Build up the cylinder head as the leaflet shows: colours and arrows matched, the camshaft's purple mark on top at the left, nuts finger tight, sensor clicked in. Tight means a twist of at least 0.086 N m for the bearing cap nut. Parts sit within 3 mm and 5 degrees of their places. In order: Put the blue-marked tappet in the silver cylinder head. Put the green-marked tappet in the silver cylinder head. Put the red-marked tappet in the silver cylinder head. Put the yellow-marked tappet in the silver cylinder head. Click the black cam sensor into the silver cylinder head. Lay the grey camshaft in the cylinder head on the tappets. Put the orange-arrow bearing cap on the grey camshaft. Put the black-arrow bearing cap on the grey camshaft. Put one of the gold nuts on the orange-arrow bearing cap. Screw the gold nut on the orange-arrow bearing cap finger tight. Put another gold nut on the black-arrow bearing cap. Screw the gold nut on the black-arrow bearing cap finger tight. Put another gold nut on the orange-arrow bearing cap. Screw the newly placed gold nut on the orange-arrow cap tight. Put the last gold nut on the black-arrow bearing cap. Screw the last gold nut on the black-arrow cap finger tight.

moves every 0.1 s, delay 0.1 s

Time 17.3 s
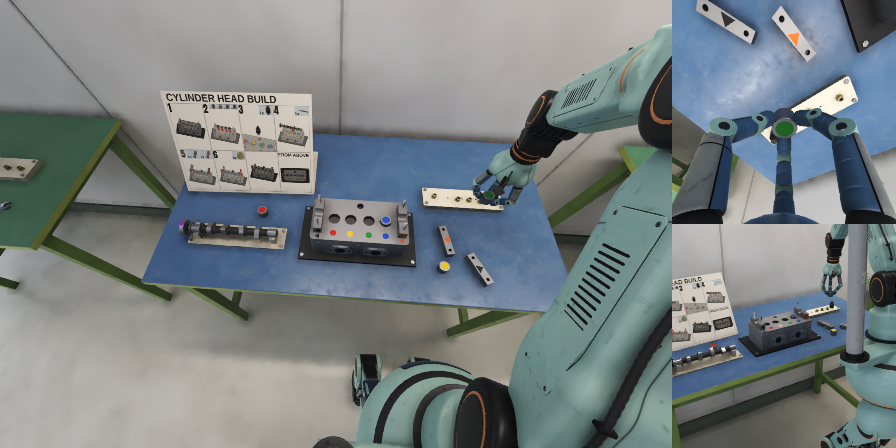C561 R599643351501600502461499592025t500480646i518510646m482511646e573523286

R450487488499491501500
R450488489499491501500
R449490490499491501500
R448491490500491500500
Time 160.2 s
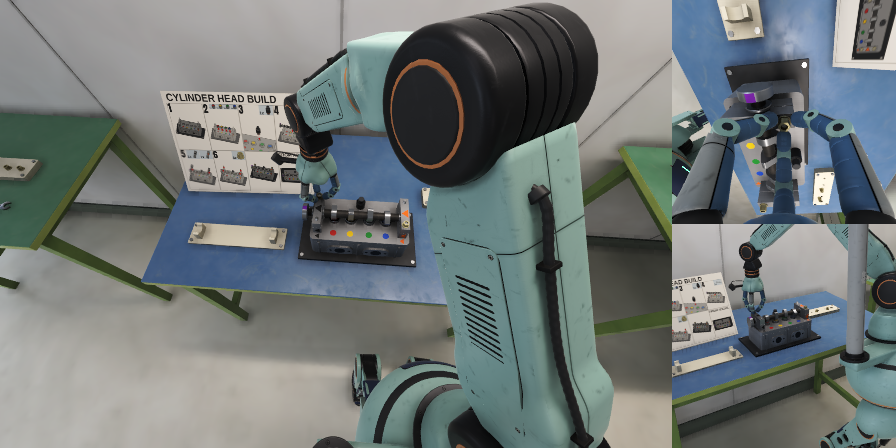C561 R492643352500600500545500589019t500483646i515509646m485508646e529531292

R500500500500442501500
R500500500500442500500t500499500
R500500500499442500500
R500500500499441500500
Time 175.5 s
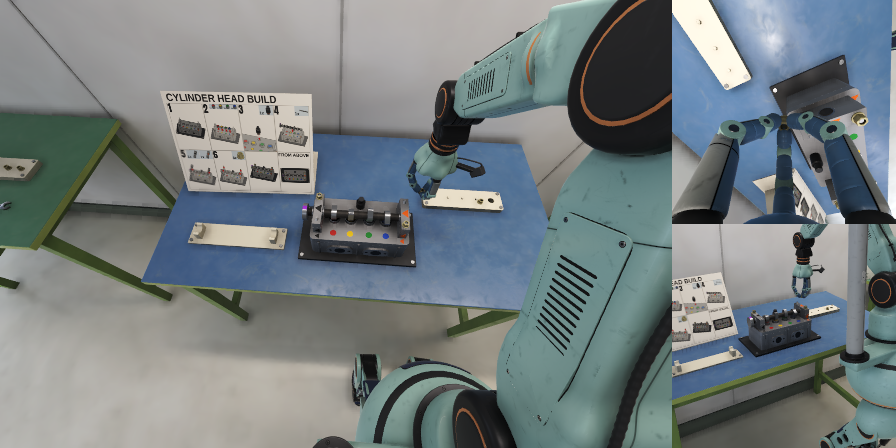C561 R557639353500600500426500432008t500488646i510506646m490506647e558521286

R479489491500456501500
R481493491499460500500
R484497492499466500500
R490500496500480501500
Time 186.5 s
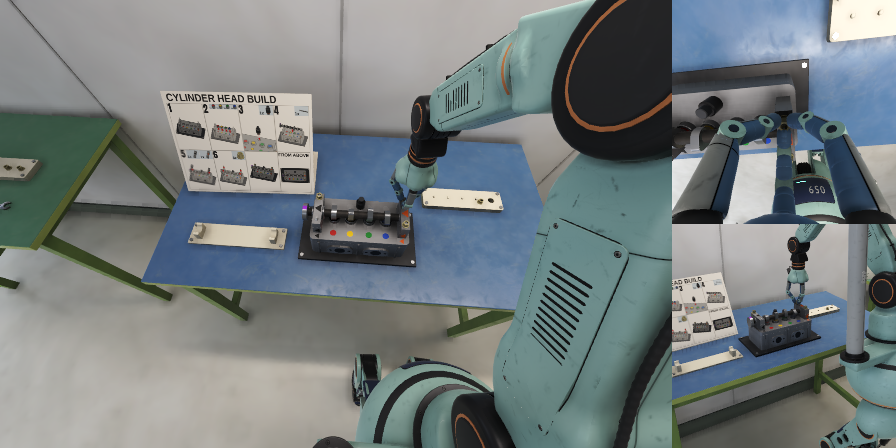C561 R548643348500600500577500436008t500488646i511506647m490506647e554521286

Rt500504498i494497497m506495497
R499499500500498500500t500502499i498499499m502498499
R499499500500492500500t500499500i501501500m499501500
R500500500500473500500t500497500i503501500m498502500
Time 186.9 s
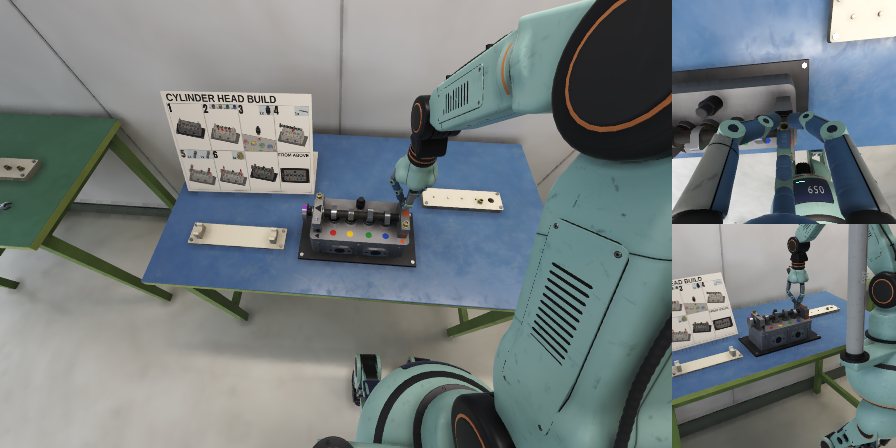C561 R548643348500600500579500438010t500487647i512507647m489506647e554521286

R500500500500453501500t500495500i504502500m496502500
R500500500500443501500t500495500i504502500m495503500
R500500500500442501500t500497500m496502500
R500500500500442500500m498501500
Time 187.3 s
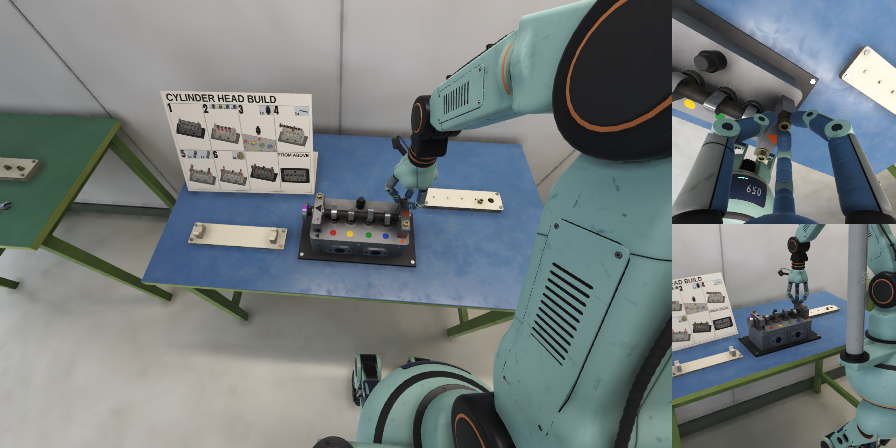C561 R548643348500600500599500514021t500481647i516509647m484509647e554521286

R500500500500442500500
R500500500499443501500
R500500500499443501500
R500500500500443501500
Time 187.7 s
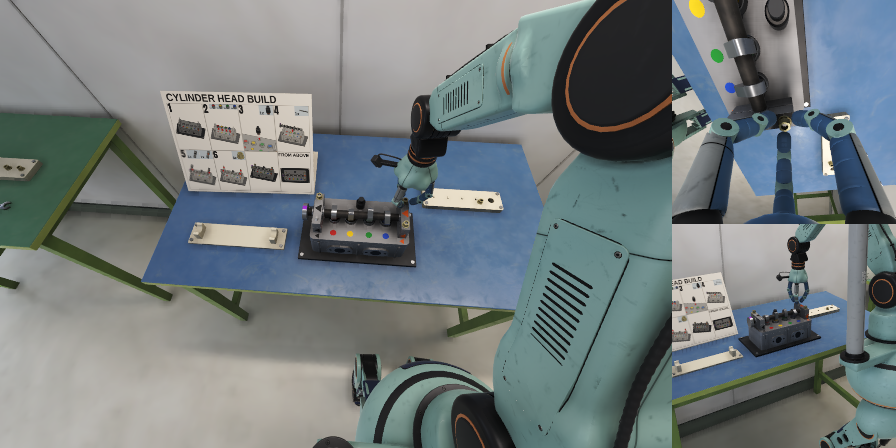C561 R548643348500600500553500585022t500481647i516509647m484509647e554521286

R500500500500443501500
R500500500500443500500
R500500500500441500500
R500500500500443501500
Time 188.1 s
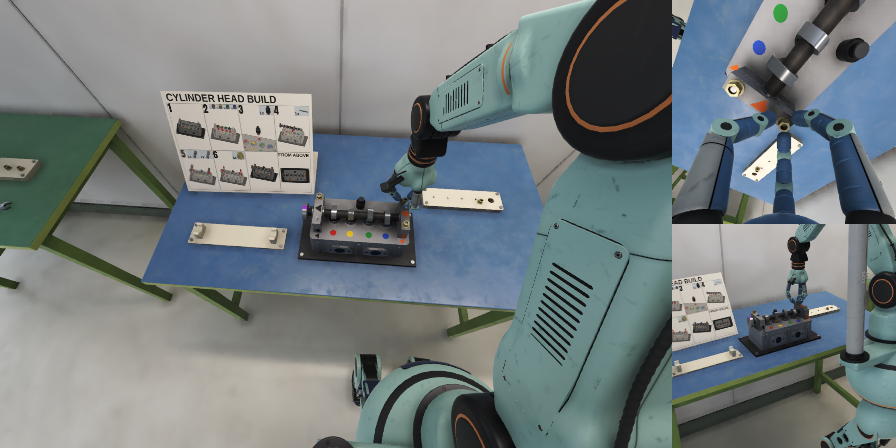C561 R548643348500600500469500595022t500481647i516509647m484509647e554521286

R500500500500443501500
R500500500500442500500
R500500500500443500500
R500500500499443500500
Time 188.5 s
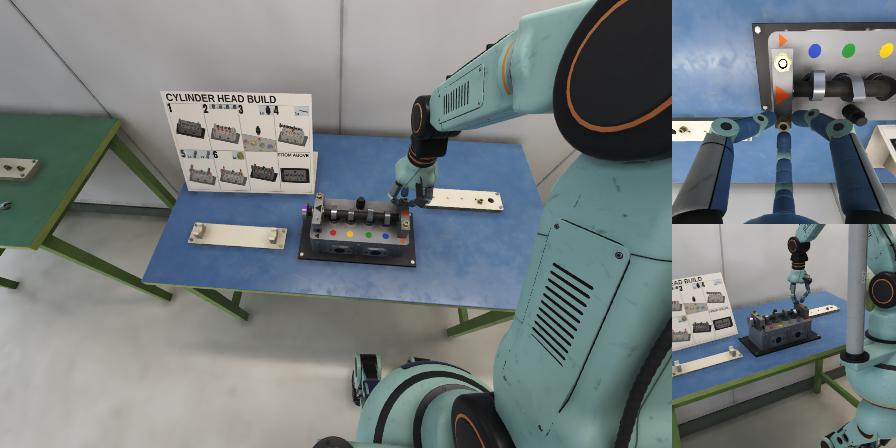C561 R548643348500600500412500547022t500481647i516510647m484509647e554521286

R500500500499443500500
R500500500500442501500
R500500500500441501500
R500500500500442501500
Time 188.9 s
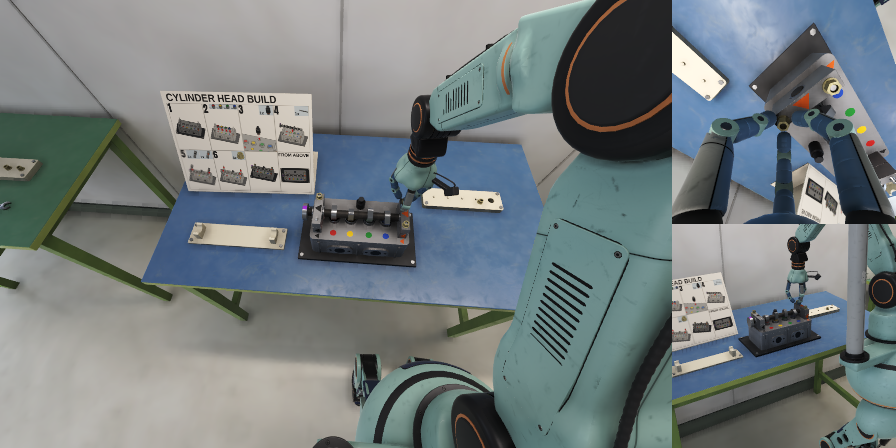C561 R548643348500600500407500464022t500481647i516509647m484509647e554521286

R500500500500442501500
R500500500500443500500
R500500500500447500500
R500500500500467500500
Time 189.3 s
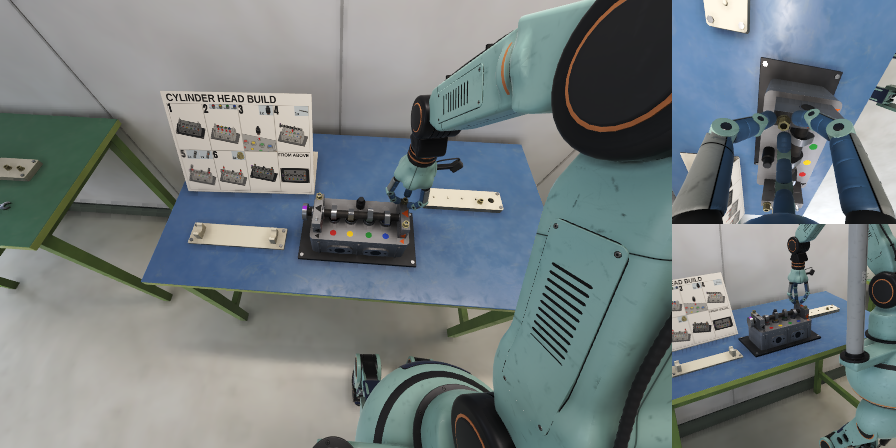C561 R548643348500600500477500403022t500481647i516509647m484509647e554521286

R500500500500488500500
hold
hold
R500500500500501500500t500505500i495497500m505497500
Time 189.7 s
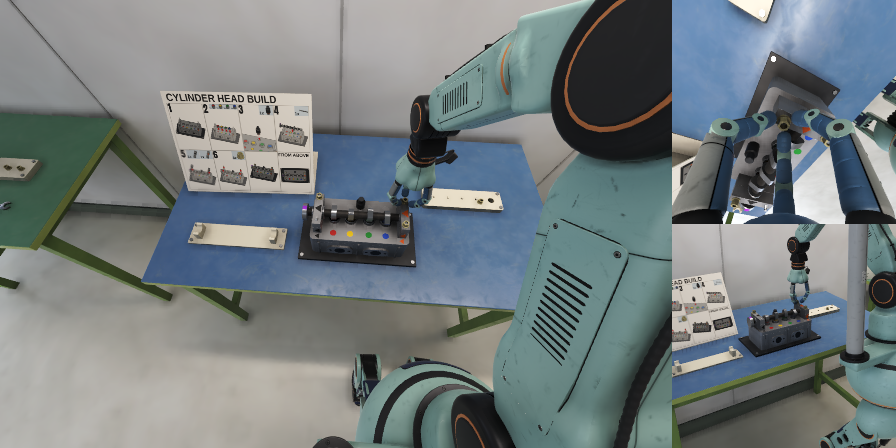C561 R548643348500600500487500401022t500481647i516509647m484509647e554521286

R500500500500503500500
R500500500500507500500t500505500i495497499m505497499
R500500500500514500500t500505500i494497499m506497499
R500500500500531500500t500500499i499499500m505497500
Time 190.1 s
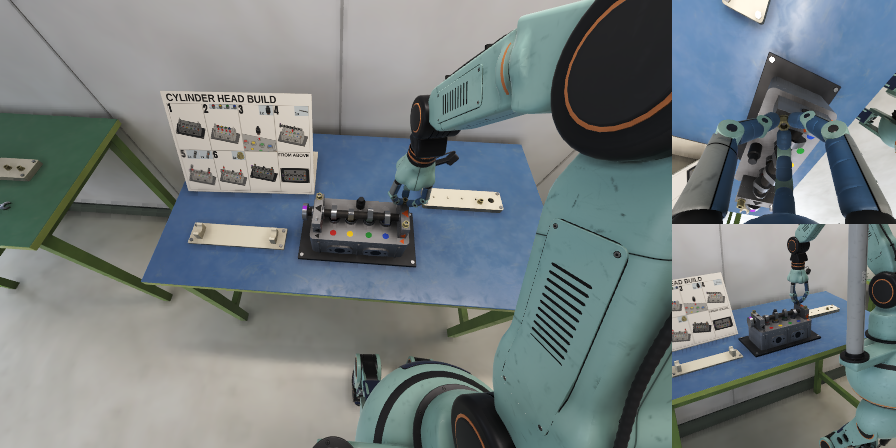C561 R548643348500600500479500402012t500486647i512507647m489507647e554521286

R500500500500548500500t500502499i497499499m502499499
R500500500500555499500t500505497i493496496m505496496
R501501500500557499500t500509496i489494493m509494493
R500501500500557499500t500510496i488494493m511493493
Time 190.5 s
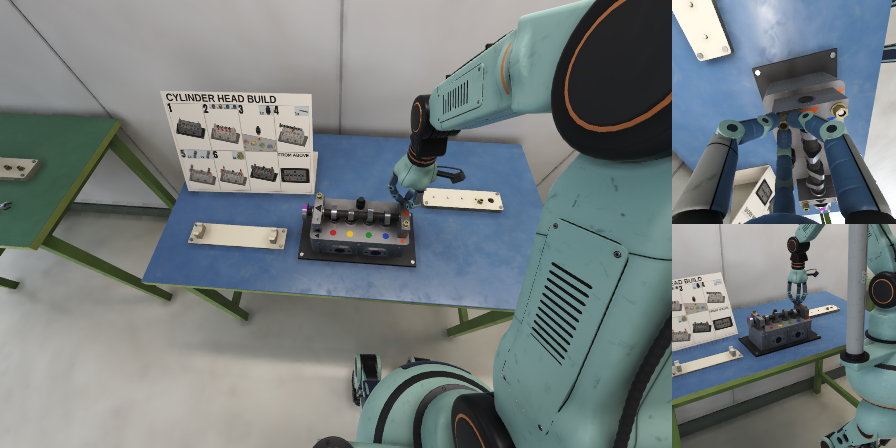C561 R548643348500600500414500448009t500487646i511506647m490506646e554521286

R500500500500557499500
R500500500500557499500
R500500500501557500500
R500500500501557500500
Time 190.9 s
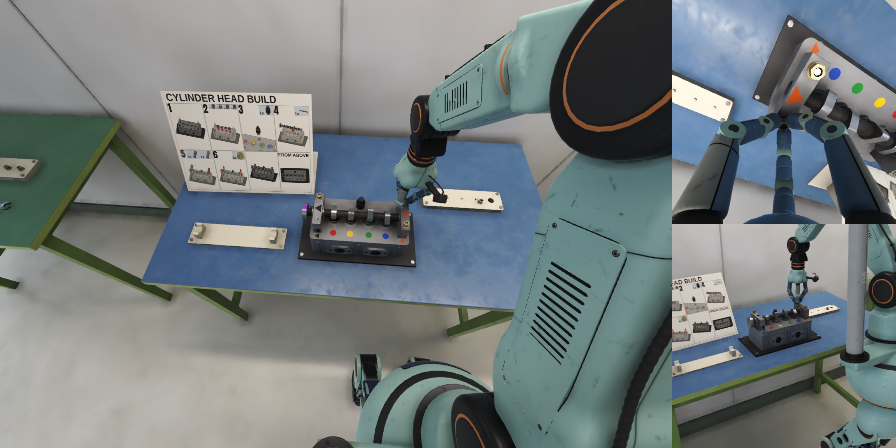C561 R548643349500600500405500531008t500487647i510506646m490506646e554521286

R500500500500557499500
R500500500500558499500
R500500500500558500500
R500500499500557500500
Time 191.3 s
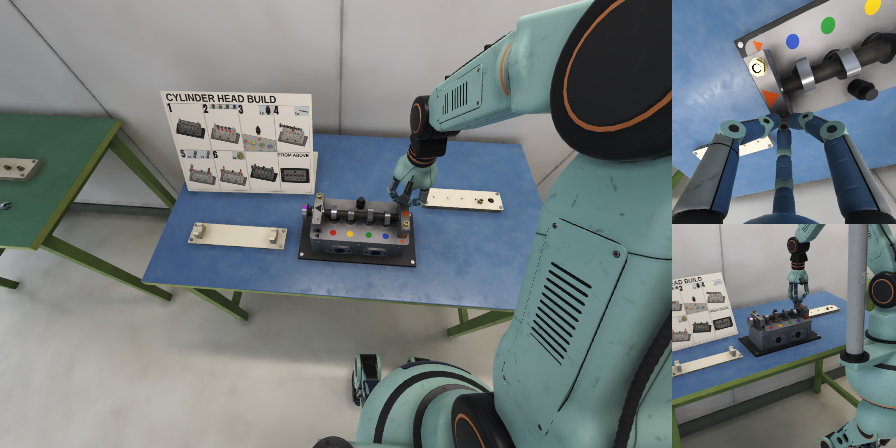C561 R548643349500600500462500593008t500488647i510506646m490506646e554521286

R500500500500557500500
R499500500500556499500
R499500500500556499500
R500500500501557499500
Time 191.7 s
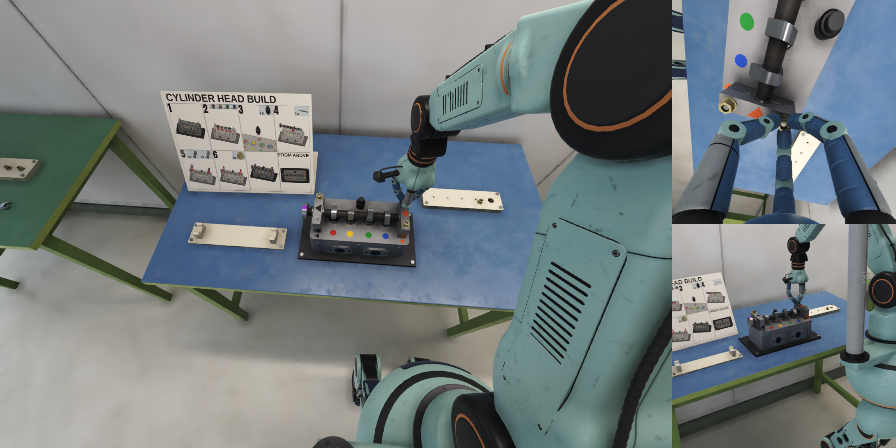C561 R548643349500600500536500593008t500488647i510506646m490506646e554521286

R500500500501557500500
R499500500500557500500
R500500500500557499500
R500500500500557499500
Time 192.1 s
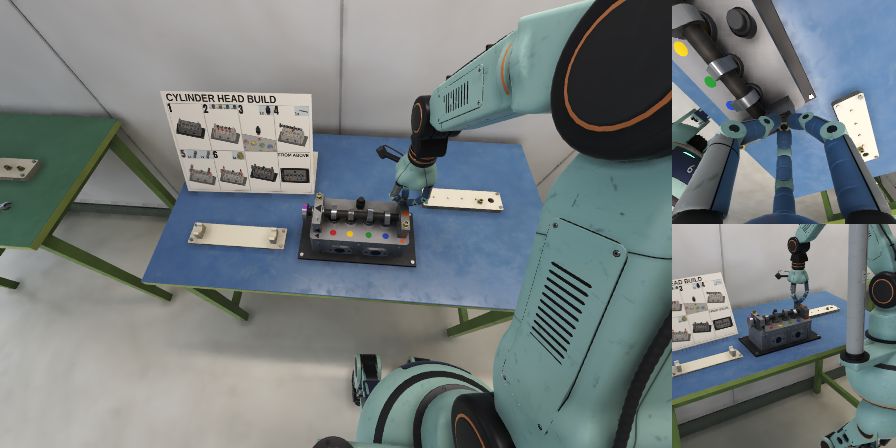C561 R548643348500600500597500523008t500488647i510506646m490506646e554521286

R499500500500557499500
R500500500500557499500
R500500500501553499500
R500500500501533500500
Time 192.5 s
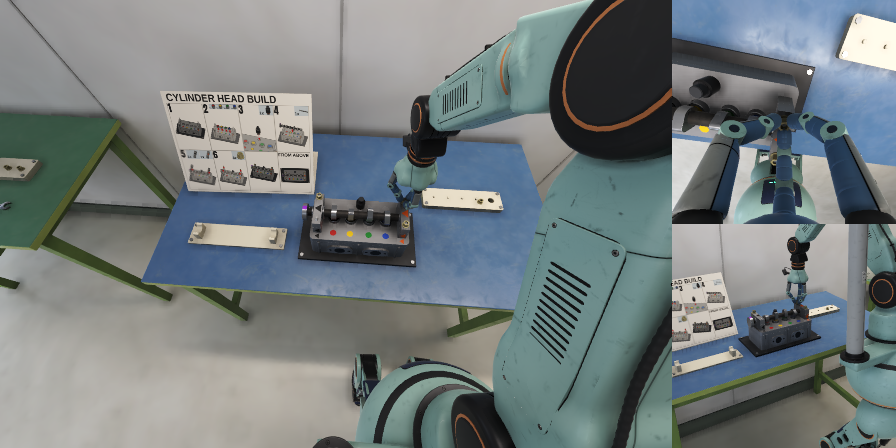C561 R548643348500600500582500443008t500488647i510506646m490506646e554521286

R500500500500511500500
R500500500500502500500t500507496i491494495m509493494
Rt500505497i493495496m507494495
Rt500504498i495496497m506496497
R500499500500498500500t500502499i498499499m502499499
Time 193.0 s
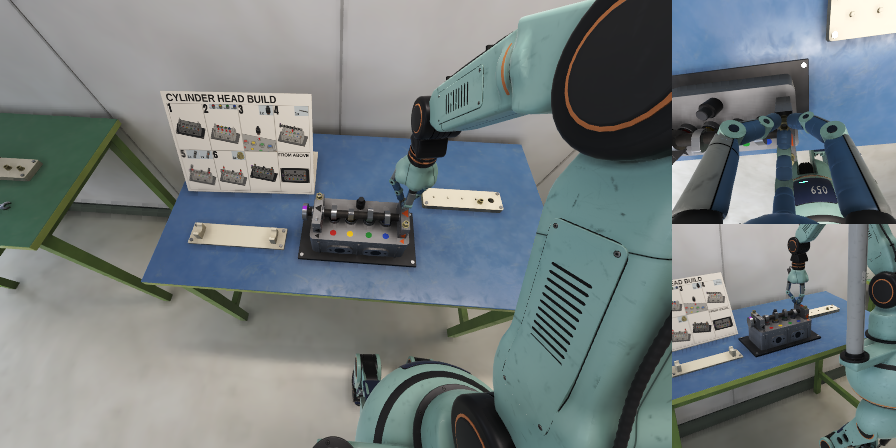C561 R548643348500600500576500435009t500488646i511506646m490506646e554521286

R499499500500492500500t500499500i501501500m499501500
R499500500500472500500t500497500i502502500m497502500
R500500500500452500500t500495500i504502500m496502500
R500500500500444501500i504502500m496502500
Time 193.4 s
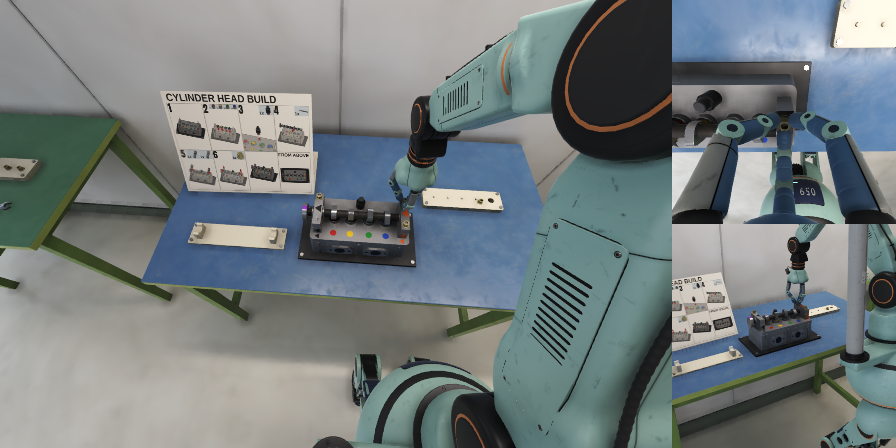C561 R548643348500600500591500460014t500485646i513508647m488507646e554521286

R500500500499442501500i503501500
R500500500499442500500
R500500500500442501500
R500500500500442501500
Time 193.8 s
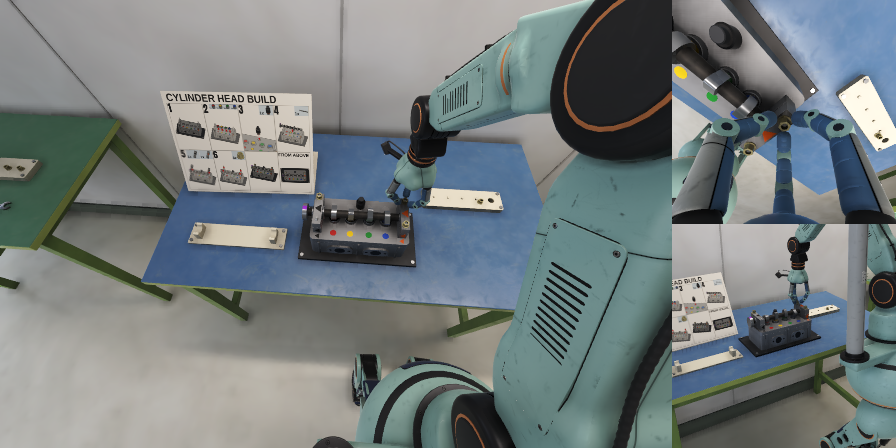C561 R548643348500600500589500545021t500482647i516509647m484509647e554521286

R501500500500442501500
R500500500500441501500
R500500500500443500500
R500500500500442500500
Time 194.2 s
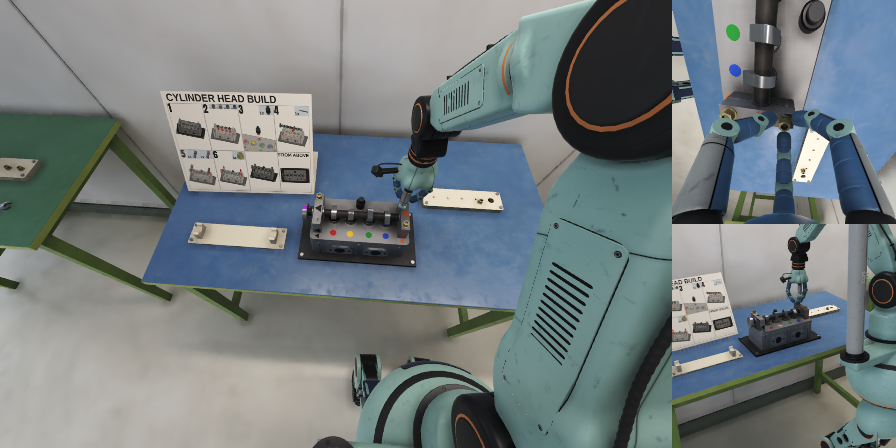C561 R548643348500600500522500598021t500482647i516509647m484509647e554521286

R500500500499442501500
R500500500499442501500
R500500501500441500500
R500500500500442500500
